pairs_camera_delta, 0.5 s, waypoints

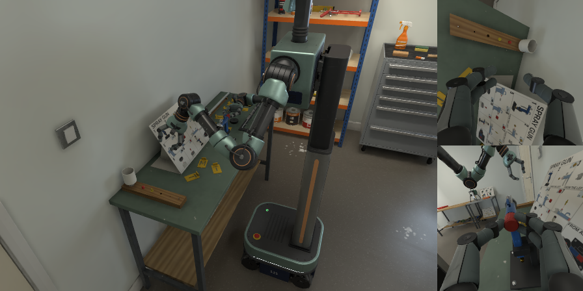R 60 -171 1679, -41 53 -75, -89 -5 45, 15, tips 0 -16 145, 12 15 146, -12 17 146. L -229 -11 1291, -48 70 53, -86 -51 -10, 45, tips 0 32 145, 12 -31 146, -12 -31 146. Base. Camera 979, -3 -82 -57

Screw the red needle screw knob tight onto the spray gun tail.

R: position x=-1 y=+2 z=+2 rotation rx=-25.3 ry=+34.1 rz=-48.0 grip=-14 thumb thumb_x=+0 thumb_y=+20 thumb_z=-9 index index_x=+0 index_y=-13 index_z=-5 middle middle_x=+0 middle_y=-15 middle_z=-6 | L: position x=+0 y=+0 z=+1 rotation rx=-0.1 ry=+0.0 rz=+0.0 grip=+1 thumb thumb_x=+0 thumb_y=+0 thumb_z=+0 index index_x=+0 index_y=+0 index_z=+0 middle middle_x=+0 middle_y=+0 middle_z=+0 | base forward=+0 left=+0 turn_left=+0.0
